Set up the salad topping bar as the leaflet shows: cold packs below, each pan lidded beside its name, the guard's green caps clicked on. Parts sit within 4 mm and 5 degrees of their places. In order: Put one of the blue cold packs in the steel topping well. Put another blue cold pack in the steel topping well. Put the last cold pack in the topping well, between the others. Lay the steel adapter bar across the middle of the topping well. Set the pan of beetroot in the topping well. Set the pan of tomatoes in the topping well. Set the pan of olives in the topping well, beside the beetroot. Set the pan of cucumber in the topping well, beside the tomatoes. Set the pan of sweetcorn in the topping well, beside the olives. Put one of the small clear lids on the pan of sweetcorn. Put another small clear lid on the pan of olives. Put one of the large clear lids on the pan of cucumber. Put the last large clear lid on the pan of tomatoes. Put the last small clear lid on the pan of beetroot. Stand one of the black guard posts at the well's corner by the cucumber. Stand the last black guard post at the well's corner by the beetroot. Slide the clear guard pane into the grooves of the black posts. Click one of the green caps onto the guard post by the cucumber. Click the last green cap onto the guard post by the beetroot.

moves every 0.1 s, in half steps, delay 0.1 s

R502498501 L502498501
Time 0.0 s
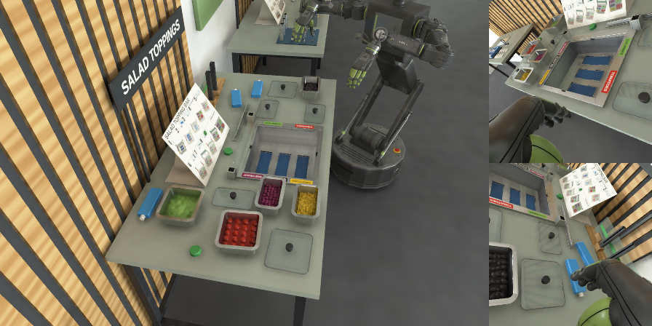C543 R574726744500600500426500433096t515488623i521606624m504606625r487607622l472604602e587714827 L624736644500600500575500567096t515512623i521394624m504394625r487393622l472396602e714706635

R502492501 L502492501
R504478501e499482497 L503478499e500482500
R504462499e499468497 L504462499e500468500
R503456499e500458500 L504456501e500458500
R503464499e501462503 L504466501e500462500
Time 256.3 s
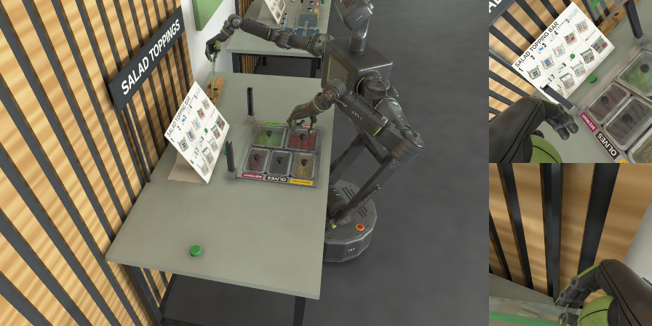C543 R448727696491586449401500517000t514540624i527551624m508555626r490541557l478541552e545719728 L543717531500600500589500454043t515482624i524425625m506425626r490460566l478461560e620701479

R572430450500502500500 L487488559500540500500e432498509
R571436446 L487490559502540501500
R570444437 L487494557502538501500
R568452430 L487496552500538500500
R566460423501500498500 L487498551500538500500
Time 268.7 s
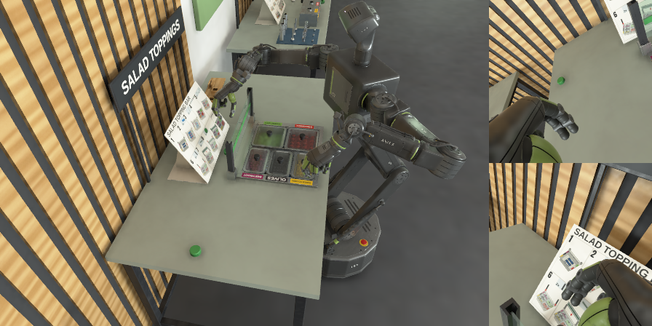C543 R469725562501593462402494484031t515524624i523569625m506570625r490540566l479539560e510706655 L550727478500600500599500515043t515482624i524425625m506425626r490460566l478461560e644698453

B521558500
B523560501
B523561501
B523562500
B523563500
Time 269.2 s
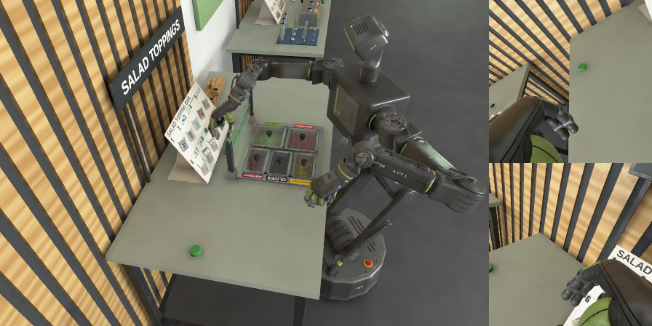C543 R467725527501593462402494483031t515524624i523569625m506570625r490540566l479539560e508706621 L549728444500600500599500515043t515482624i524425625m506425626r490460566l478461560e642698420

B523563500
B523562500
B523560500
B522557501
B520554501
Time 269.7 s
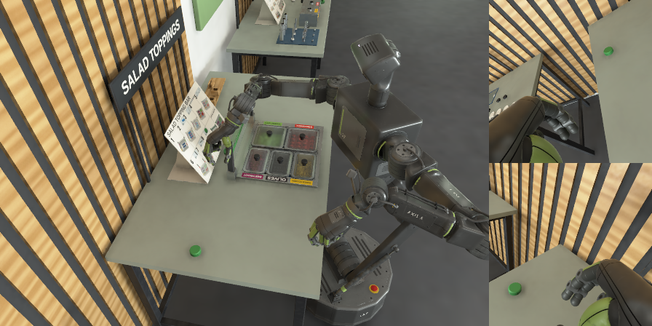C543 R465724491501593462402494483031t515524624i523569625m506570625r490540566l479539560e506706586 L547728407500600500599500515043t515482624i524425625m506425626r490460566l478461560e641698384

B519551500
B518548500
B516543500
B514538501
B512532500
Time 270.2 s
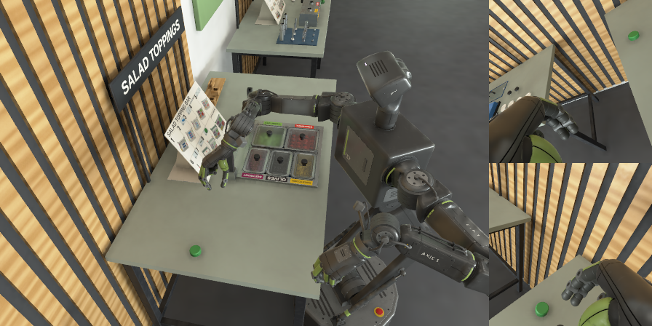C543 R464725462501593462402494483031t515524624i523569625m506570625r490540566l479539560e505706557 L546728378500600500599500515043t515482624i524425625m506425626r490460566l478461560e639698355

B510526500
B507521500
B505515500
B503508500
hold
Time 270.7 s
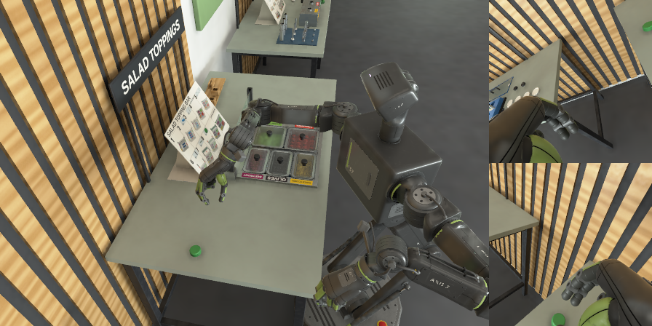C543 R463725448501593462402494483031t515524624i523569625m506570625r490540566l479539560e504706543 L545728364500600500599500515043t515482624i524425625m506425626r490460566l478461560e638698341

hold
R494510504504494501500
R485524499508486501500
R477540494512480502500
R470550494514476503500
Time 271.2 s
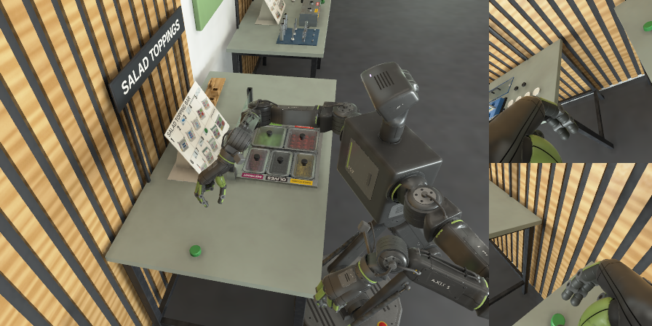C543 R461727448503594465403495478031t515524624i523569625m506570625r490540566l479539560e504707541 L545727364500600500599500515043t515482624i524425625m506425626r490460566l478461560e639698340

R465562497516472503500
R460570499518470504500
R458576501517468506500
R458582499516468508500
R460586499518470510500e497524465
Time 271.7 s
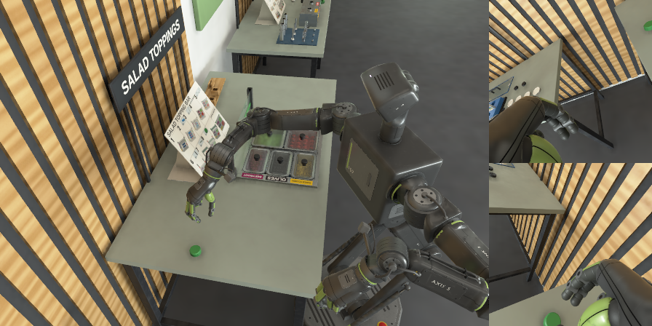C543 R452745446507598482412498452031t515524624i523569625m506570625r490540566l479539560e503712536 L545728364500600500599500515043t515482624i524425625m506425626r490460566l478461560e639698340

R463588498516470510500e498520463
R468582500513474511500
R475572500511478510500
R481556500508482507500
R489538503505488504500
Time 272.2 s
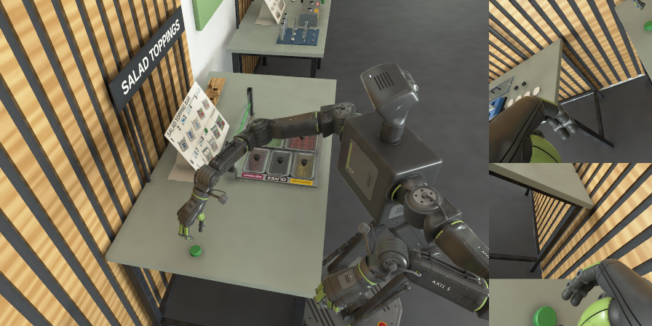C543 R442768446502600497428500431031t515524624i523569625m506570625r490540566l479539560e503719526 L545728364500600500599500515043t515482624i524425625m506425626r490460566l478461560e639698340

R495518503503494503500
hold
hold
hold
hold
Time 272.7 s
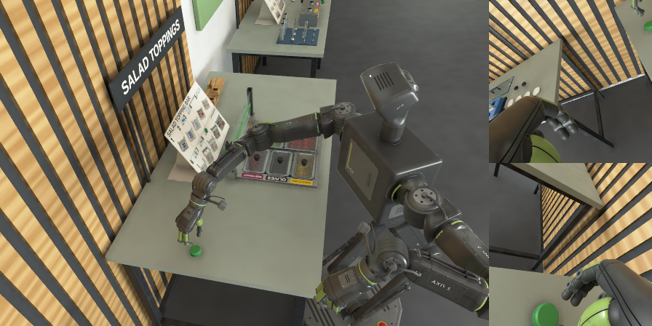C543 R440773446500600500432500427031t515524624i523569625m506570625r490540566l479539560e503721523 L545728364500600500599500515043t515482624i524425625m506425626r490460566l478461560e639698340

R501498503
R500498500
hold
hold
hold
R502518501t500494500i500506500m500506500
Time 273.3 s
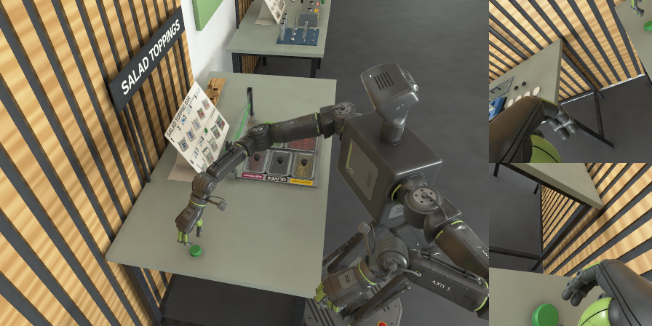C543 R440774445500600500432500427031t515524624i523569625m506570625r490540566l479539560e503721523 L545728364500600500599500515043t515482624i524425625m506425626r490460566l478461560e639698340

R503540499499500502500t500485500i500515500m500515500
R503556499t500486500
R500556500
R502548501
R501534503
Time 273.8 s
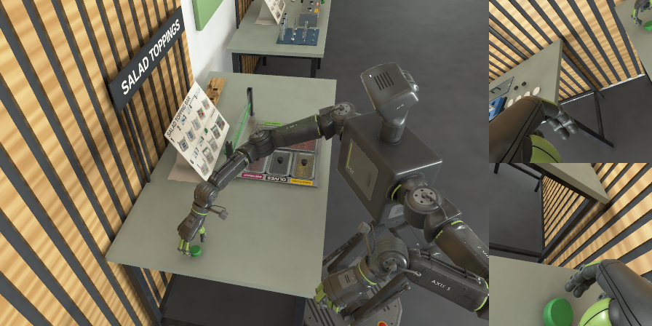C543 R440786445500600500432500427059t515510624i524584625m506584625r490540566l479539560e505726521 L545728364500600500599500515043t515482624i524425625m506425626r490460566l478461560e639698340

R501516503
hold
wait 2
Rt500513500i500488500m500488500
hold
Rt500512500i500488500m500488500
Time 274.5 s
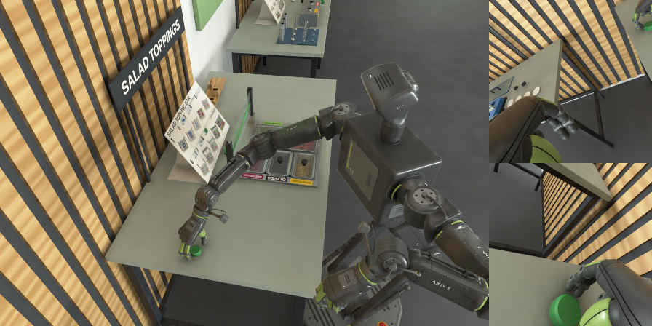C543 R440789445500600500432500427057t515511624i524582625m506583625r490540566l479539560e506728519 L545728364500600500599500515043t515482624i524425625m506425626r490460566l478461560e639698340

Rt500503500i500499500m500497500
Rt501508498i500496499m500496499r500500499l500500499
Rt502523494i499490498m499490497r500500497l501500497
Rt503535488i498482496m499484494
Ri498483496m499484494r500500497
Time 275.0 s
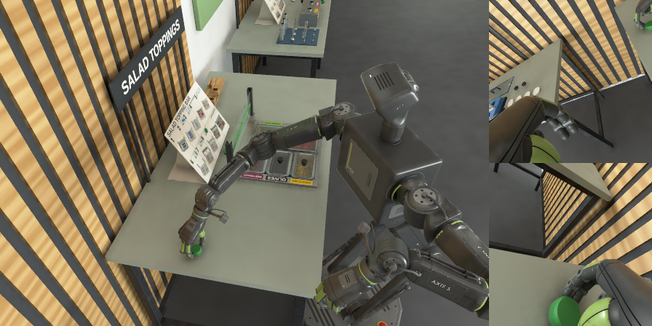C543 R440789445500600500432500427037t515521624i524573625m506573625r490540565l479539559e506728519 L545728364500600500599500515043t515482624i524425625m506425626r490460566l478461560e639698340

R501490503t503531490i498482496m500482494r500500497l501500497
R501474503t502524494i498486497m500486496
R503452503r500500497
R504436508t502525493r500500497l500500498e490468518
R503418511l500500498e489458521
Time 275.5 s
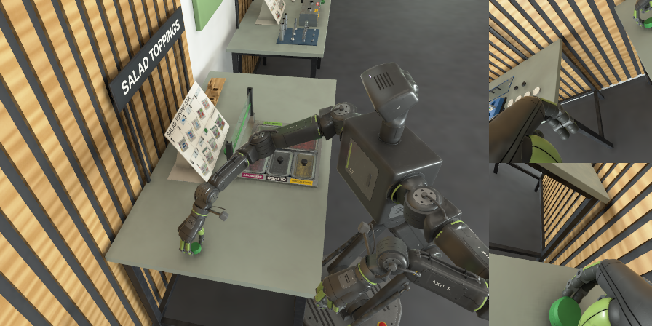C543 R440784445500600500432500427035t515521624i524571625m506572625r490540561l480539555e505726521 L545728364500600500599500515043t515482624i524425625m506425626r490460566l478461560e639698340

R506406515i499488497r500501497l500501498
R506396519
R506396521t502528492i499487497l500501499
R505396523500498500500t502531490i498485496m500485495r499501499l500501499
R507396523t503534488i498483495m500483494
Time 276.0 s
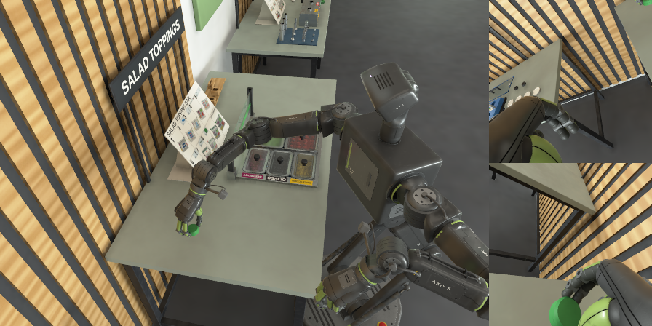C543 R440760449499600500432499427035t515521624i524571625m506572625r491541557l479540552e502715528 L545728364500600500599500515043t515482624i524425625m506425626r490460566l478461560e639698340

R507402523t502527492i498487497m500486496l500501499e497448516
R508412522t502525493i498488497m500487496r500501499
R506428519
R504448514r500502499l500501500
R501468509
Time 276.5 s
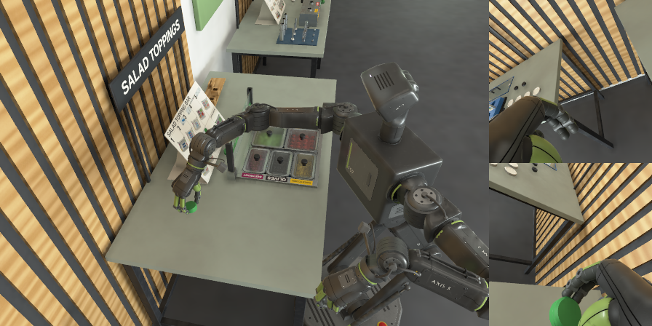C543 R442735454499600500432499426035t515521624i524571625m506572625r490542556l478541551e502703532 L545728364500600500599500515043t515482624i524425625m506425626r490460566l478461560e639698340

R503484505500498500500
hold
hold
hold
B501499495
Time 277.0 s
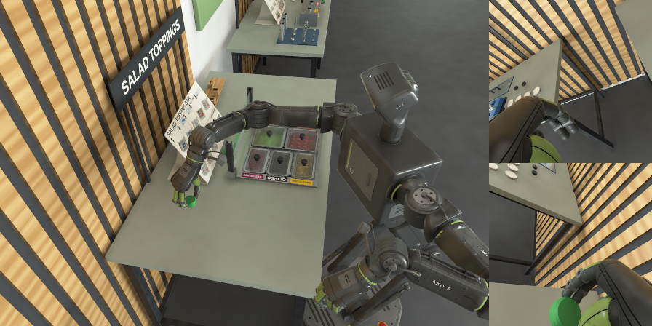C543 R442731455499600500433500426035t515521624i524571625m506572625r490543556l478542551e502701533 L545728364500600500599500515043t515482624i524425625m506425626r490460566l478461560e639698340

B502497487
B504494477
R498500506 B505491468
B506488459
B507485451
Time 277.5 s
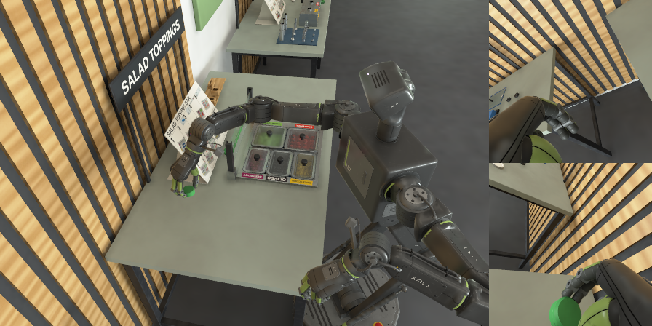C543 R438732470499600500427500431035t515521624i524571625m506572625r490543556l478542551e504702541 L534728371500600500600500507043t515482624i524425625m506425626r490460566l478461560e628698340

R503496503498500499500 B508483444
B509481438
R503498503 B510480432
B511478426
B511477423
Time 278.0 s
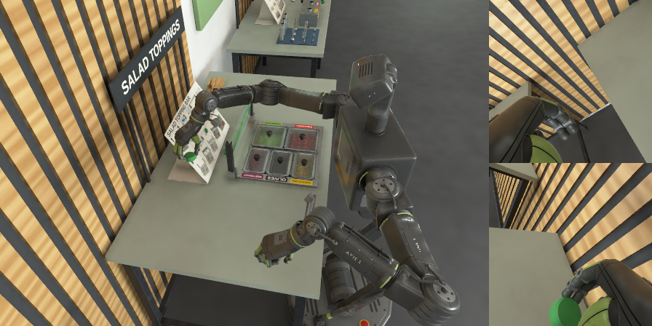C543 R436732517500600500413500450035t515521624i524571625m506572625r490543556l478542551e515702570 L506728399500600500599500484043t515482624i524425625m506425626r490460566l478461560e593698347

B511476420
B511476419
B511475418
B511475419
B511476421
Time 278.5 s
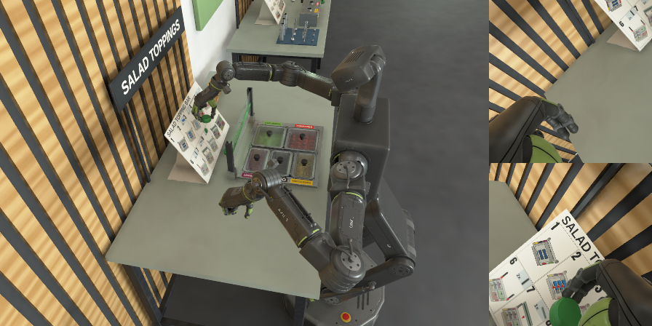C543 R449732578500600500402500478035t515521624i524571625m506572625r490543556l478542551e540702604 L481728444500600500589500455043t515482624i524425625m506425626r490460566l478461560e548698367

B511478424
B510479428
B509480433
B509482439
B508484446
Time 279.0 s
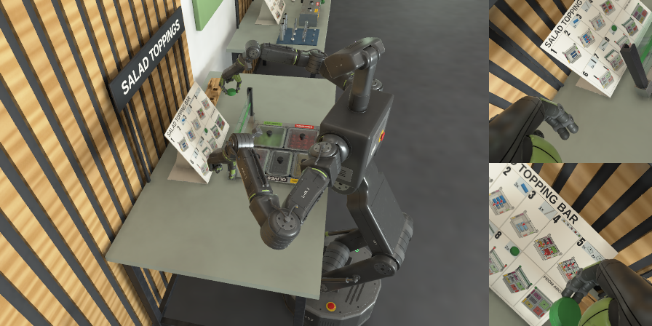C543 R476732626500600500400500505035t515521624i524571625m506572625r490543556l478542551e571702627 L470728489500600500574500433043t515482624i524425625m506425626r490460566l478461560e513698398

B507486454
B506489462
B504492470
B503494479
B502497489
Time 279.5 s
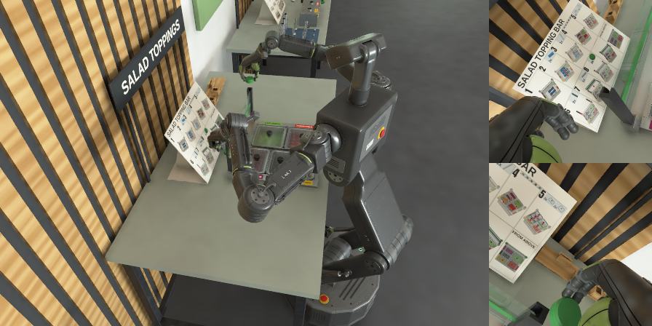C543 R496732650499600500402499520035t515521624i524571625m506572625r490543556l478542551e592702637 L470728514500600499563500422043t515482624i524425625m506425626r490460566l478461560e497698420

hold
hold
hold
hold
hold
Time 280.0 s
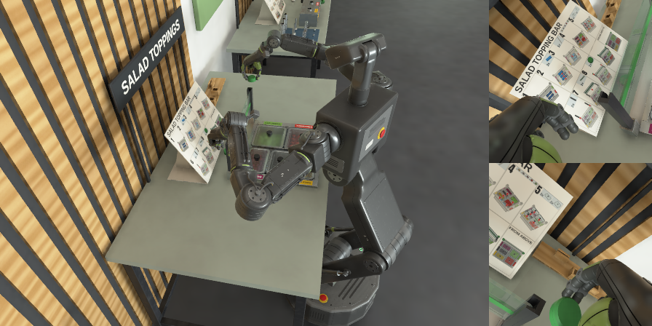C543 R497732651500600500402500521035t515521624i524571625m506572625r490543556l478542551e595702637 L469728516500600500562500422043t515482624i524425625m506425626r490460566l478461560e496698423

hold
R497500495498500493500
R490500486494500485500
R484502478492500478500t502527492i498486496m500486495
R481502475494500475500t501525493i498487497
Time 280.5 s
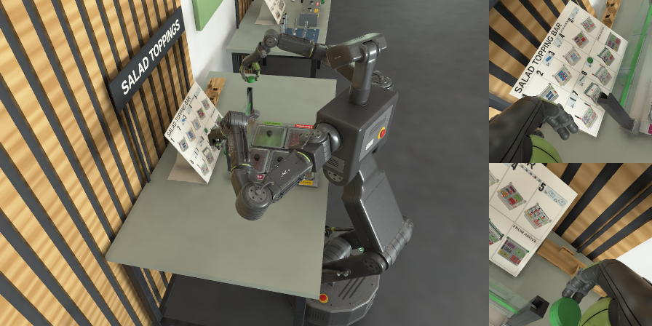C543 R496732650505600498402505521035t515521624i524571625m506572625r490543556l478542551e590700636 L470728516500600500562500422043t515482624i524425625m506425626r490460566l478461560e496698423

R483504475494500475500t502527492i498486496
R486504478492500478500
R492508485494500485500t502526493i498487497m500487496
R497514491499500491500
R501520498
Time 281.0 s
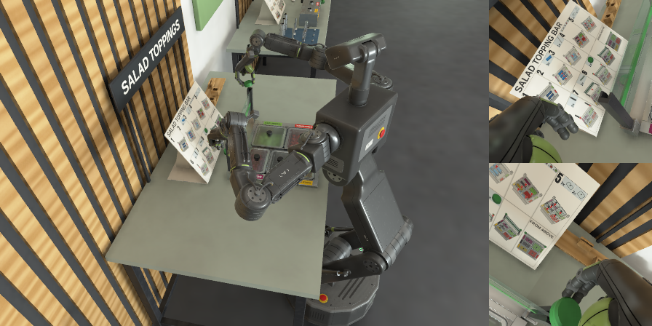C543 R492734643526596492406527520035t514521624i524571625m506572625r490543556l478542551e575696627 L469728516500600500562500422043t515482624i524425625m506425626r490460566l478461560e496698423

R504522499
R508518501
R511512497
R516504497
R520500496
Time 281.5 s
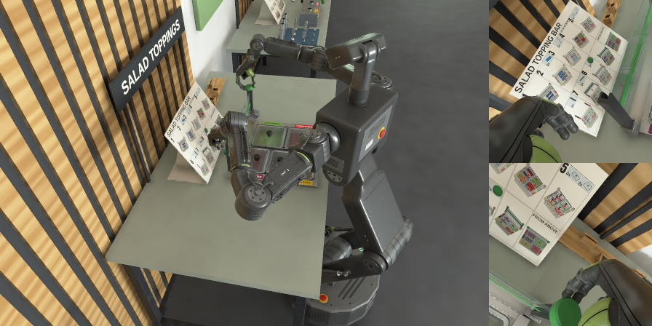C543 R493739643527596492406528520036t514521624i523571625m506572625r490543556l478542551e576699627 L469728516500600500562500422043t515482624i524425625m506425626r490460566l478461560e495698423

R518498498501500504500
R513498498501500509500
R513498498502500513500t502528491i498484495m500484494
R513498498503500516500t503531489i498482495m500482493
R513498498502500518500t503535487i498480494m500481492
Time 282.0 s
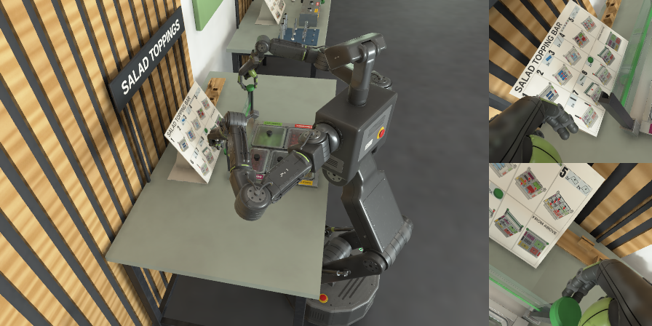C543 R495739642519598494404520521035t514522624i523572625m506573625r490543556l478542551e583701632 L469728516500600500562500422043t515482624i524425625m506425626r490460566l478461560e496698423

R513498498504500518500t503534488
R513498498504500518500e537512517
R513500498502500518500m499480493e537512515
R509500499502500513500
R504500499501500509500
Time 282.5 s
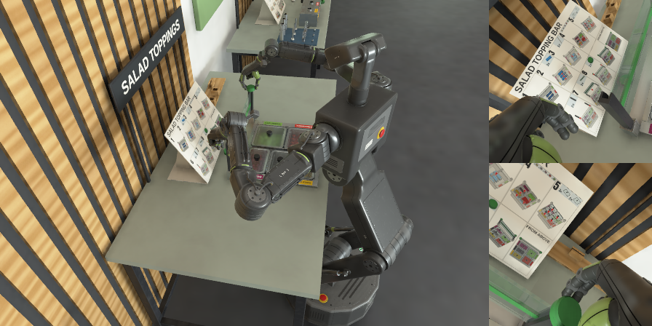C543 R496740642502600497402502521035t515523624i524572625m506573625r490543556l478542551e593705637 L469728516500600500562500422043t515482624i524425625m506425626r490460566l478461560e496698423

R499502502500500506500
R495504503501500504500
R495504503t503531489i497482495m500482493
R497500501t502524493i497486496m500486495
hold
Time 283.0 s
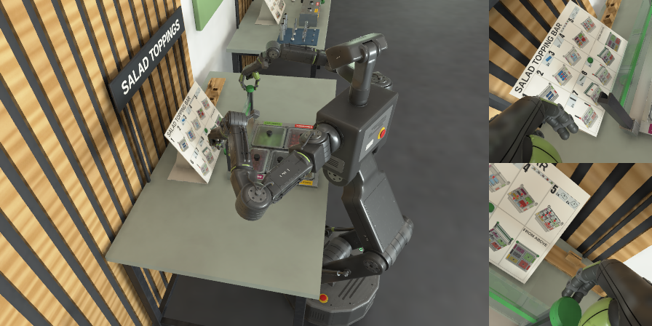C543 R494741643498600498402498521035t514522624i524571625m506572625r490543556l478542551e594707637 L469728516500600500562500422043t515482624i524425625m506425626r490460566l478461560e496698423

Ri498487497
R504500501m500487496
R504508501
R504516501
R504524499t503529491i498485496m500485495
R504530499t503532489i498483495m500483494
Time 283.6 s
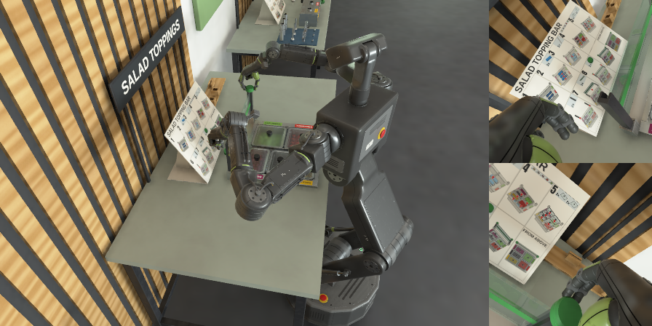C543 R494741643497600498402498521035t514522624i523571625m506572625r490543556l478542551e594707637 L470728516500600500562500422043t515482624i524425625m506425626r490460566l478461560e495698423

R504530501t504535488i498481495m500482494
Rt504535487i498482495m499482494
hold
hold
R506514502
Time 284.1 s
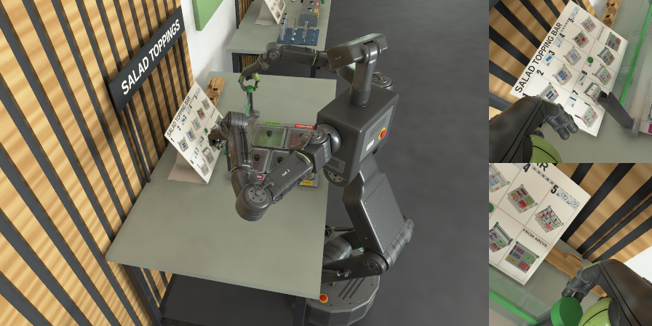C543 R494742642496600498402497521034t514522624i524571625m505572624r490543556l478542551e594708637 L470728516500600500562500422043t515482624i524425625m506425626r490460566l478461560e495698423

R506502502
R504492501
R504484501
R504484499
Rt504532490i498484496m500484495
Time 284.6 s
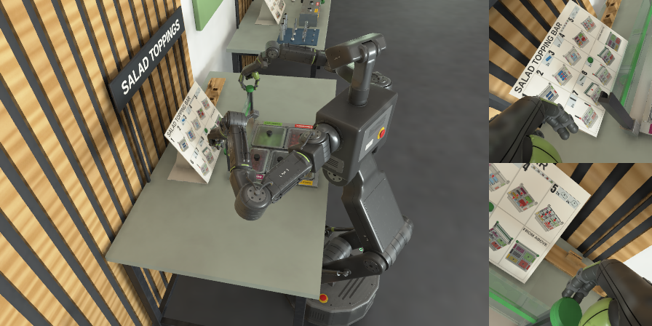C543 R494741643498600498402499521035t514522624i524570625m505572625r490543556l478542551e594707637 L469728516500600500562500422043t515482624i524425625m506425626r490460566l478461560e495698423

Rt504536487i498483495m500482494
hold
Ri498482495
hold
R503498499
R503504499
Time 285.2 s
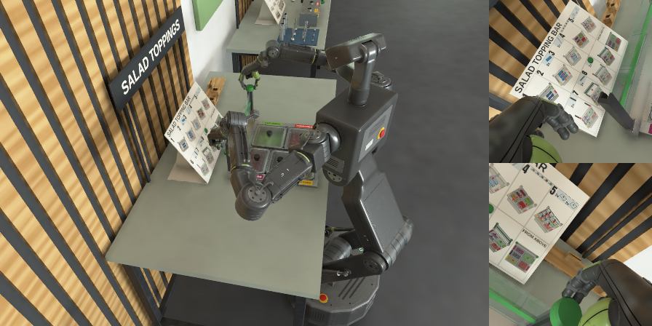C543 R494740643498600498402498521035t514522624i524571625m505572625r490543556l478542551e594707637 L469728516500600500562500422043t515482624i524425625m506425626r490460566l478461560e496698423

R504508499
R504504501
R504500501t504534488i498483495
Rt502526493i498487497m501487496
Rt502525493i498488497
hold
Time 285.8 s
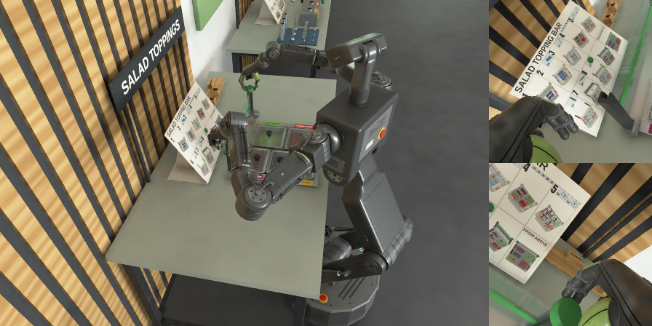C543 R494741643498600498402498521035t514522624i524571625m506572625r490543556l478542551e594708637 L469728516500600500562500422043t515482624i524425625m506425626r490460566l478461560e496698423

Rt502522495i499490498m500489497 Lt500503501i500496500m500496500
Rt501509498i500496499m500495499 L498504512500506500500t500508501i500491500m500491500
R503498499t500499500i500501500m500501500 L492512525502514501500t500508500
R502484501t500498500i500503500m500503500 L485522539502520501500
R504466501t500496500i499505500m500505500 L481528551501526503500
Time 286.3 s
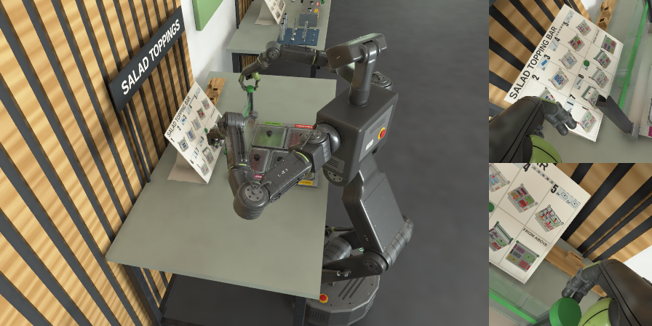C543 R494741642498600498402498521038t515520624i524572625m506573625r490543556l478542551e594707637 L468730519500600500557500418058t515489625i524417625m506417626r490460566l478461560e494699425

R506450500500502500500t500488500i499513500m500513500r500498503l501498502 L480532559503532503500
R516452497t500490500i500510500m500509500r500497504l500499503 L482534561504534501500
R533460496500504500500t500494500m500505500r500498507l501498506e522476510 L485534563506536502500
R553472499500508500500i500501500r500500504l500499503 L487534563506536502500
R577478498500510500500r500500503l501498503 L490532562504536501500
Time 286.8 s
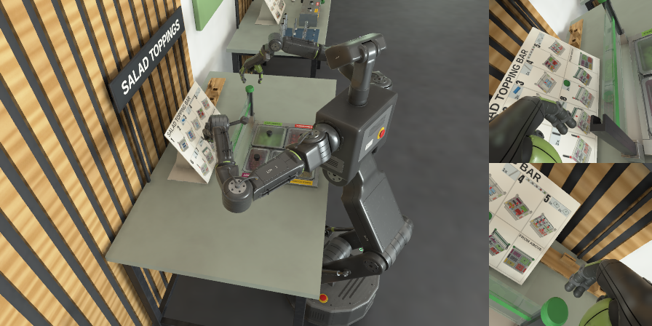C543 R498731642498600498403499524060t514510624i524584625m506584625r490540561l478540555e596702638 L462739536499600503528503404060t515491624i524416625m506416626r490460566l478461560e484704436

R592482495500510500500r500500502l501499503 L494532561504536501500
R601484494500512500500r500500502 L497532560504534501500
R606486493501512498500r500500502l500500502 L497534558504534501500
R608490494499512497500r500500502l500500501 L500534557504536501500
R607492496499512497500l500500501 L504534556506536502500e482522561
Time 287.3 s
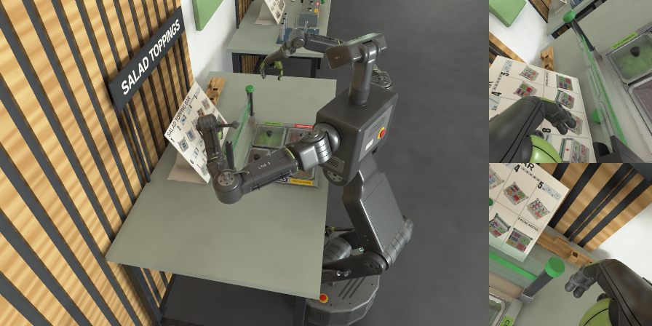C543 R524726641498600500406498534059t514510624i524584625m506584625r490541565l479539559e618702642 L460749553501600506495506400060t515491624i524416625m506416626r490460566l478461560e476712451

R607496496499512497500 L507534555504536499500
R608496494501510498500 L507534555504534499500
R608498494501510498500 L509538554504534499500
R608502494499512497500 L512538553504536499500
R606504493499512497500 L516540552503536499500
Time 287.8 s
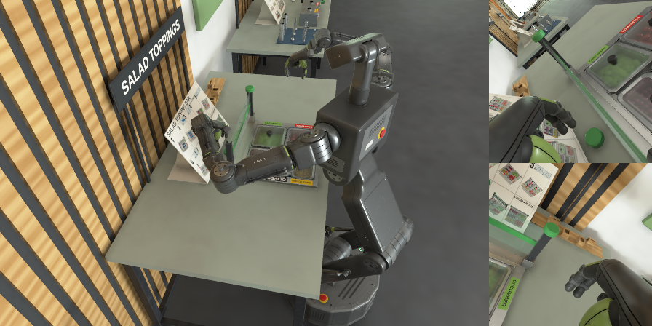C543 R552726640498600500410499544059t514510624i524584625m506584625r490541566l479539560e645701639 L461759568504599510463511408060t515491624i524416625m506416626r490460566l478461560e472719469

R604506493501512498500 L517542550503536499500
R595508494501512498500 L516540546504532499500
R584510495499510497500 L514534539504528499500
R565508496498508499500 L511526529502522501500
R546506496500506500500 L508518520500514500500
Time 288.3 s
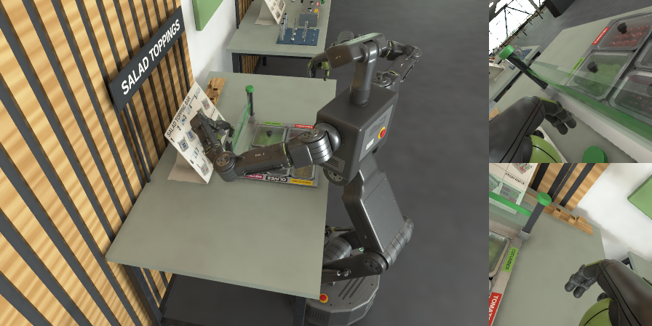C543 R578728640500600500416500554059t514510624i523584625m506584625r490541566l479539560e671700626 L466769581509599511437514424060t515491624i524416625m506416626r490460566l478461560e473726489

R525504496501504498500 L503510509500508500500
hold
R501498496
hold
hold
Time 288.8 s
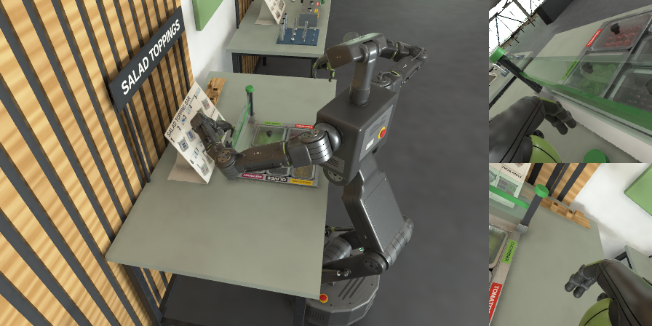C543 R582729639500600500417500556059t514510624i523584625m506584625r490541566l479539560e677699621 L466772583509599510433514427060t515491624i524416625m506416626r490460566l478461560e474727495

hold
hold
R499496496 L499498496
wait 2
L499498497
hold
